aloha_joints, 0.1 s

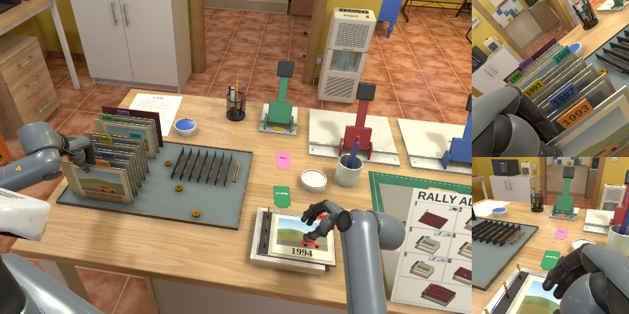R joints 33 58 -17 98 92 -67 17, 614 -215 135, -21 53 -82, 93 36 -1, 36, tips 17 21 124, 26 73 125, 6 73 124, -13 40 66. L joints -21 74 21 136 48 -76 55, 471 418 152, 6 2 -100, -93 -36 -6, 0, tips 17 -39 123, 24 -56 125, 6 -56 124, -13 -40 66. Torso joints 555. Base. Camera 12 -329 870, 66 37 -65, 50 -86 3
[-0.362, 1.287, 0.370, 2.368, 0.830, -1.334, 0.963, 0.00, 0.017, -0.039, 0.123, 0.024, -0.056, 0.125, 0.006, -0.056, 0.124, -0.013, -0.040, 0.066, 0.569, 1.010, -0.295, 1.716, 1.606, -1.172, 0.300, 0.37, 0.017, 0.021, 0.124, 0.026, 0.073, 0.125, 0.006, 0.073, 0.124, -0.013, 0.040, 0.066, 0.555, 0.000, 0.000, 0.000]

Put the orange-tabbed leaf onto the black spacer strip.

[-0.356, 1.291, 0.382, 2.371, 0.843, -1.346, 0.962, 0.00, 0.022, -0.070, 0.107, 0.023, -0.039, 0.117, 0.006, -0.041, 0.116, -0.013, -0.040, 0.064, 0.565, 1.006, -0.273, 1.701, 1.636, -1.175, 0.299, 0.22, 0.017, 0.029, 0.124, 0.025, 0.066, 0.125, 0.006, 0.066, 0.124, -0.013, 0.040, 0.066, 0.555, 0.000, 0.000, 0.000]
